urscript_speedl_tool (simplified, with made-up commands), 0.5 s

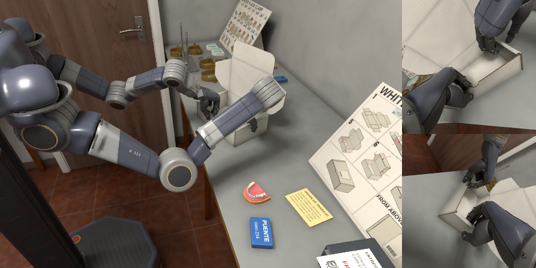R 149 531 705, 29 94 18, -52 0 86, 23, tips 15 28 124, 21 66 125, 4 66 125, -12 67 122, -27 69 110. L 18 546 790, 4 100 3, -83 4 -56, 0, tips 12 -40 123, 21 -52 124, 6 -51 125, -11 -43 56, -22 -42 51. Base. Camera 598, -2 62 78, 100 3 0

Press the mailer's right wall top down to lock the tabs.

right: speedl(in_tool([-0.046, -0.029, -0.052, -0.01, 0.39, -0.08]), a=5)
right: rq_move(193)
right: set_thumb([0.000, 0.000, 0.000])
right: set_index([0.000, 0.000, 0.000])
right: set_middle([0.000, 0.000, 0.000])
right: set_ring([0.000, 0.000, 0.000])
right: set_little([0.000, 0.000, 0.000])
left: speedl(in_tool([0.000, 0.000, 0.000, 0.00, 0.00, 0.00]), a=5)
left: rq_move(255)
left: set_thumb([0.000, 0.000, 0.000])
left: set_index([0.000, 0.000, 0.000])
left: set_middle([0.000, 0.000, 0.000])
left: set_ring([0.000, 0.000, 0.000])
left: set_little([0.000, 0.000, 0.000])
set_base([0.000, 0.000, 0.000])
